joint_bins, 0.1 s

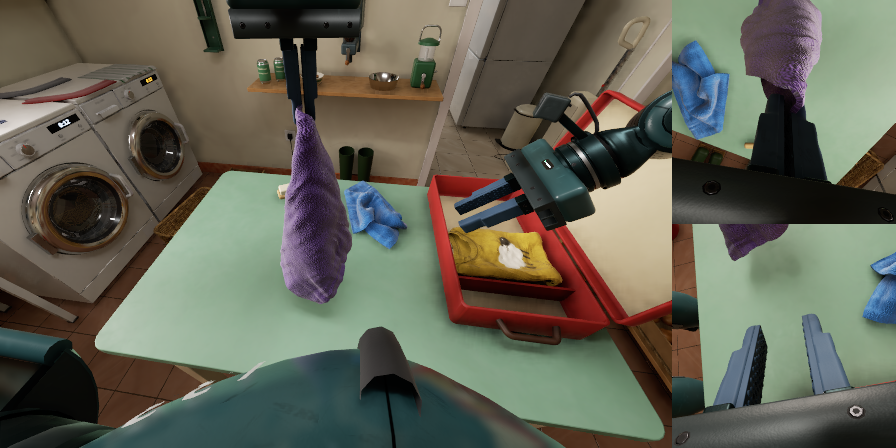R joints 92 66 -84 115 125 -62 -46, 404 -140 248, 1 71 -70, 100 0 1, 28. L joints 123 28 -88 94 121 -105 -94, 398 93 387, 0 1 -100, -27 96 1, 3. Torso joints 377. Base. Head 9 46. Camera 109 12 506, 69 10 -72, 15 -99 0

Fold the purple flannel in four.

128 128 128 128 128 127 128 65 131 128 124 127 130 130 114 0 127 128 128 128 128 128
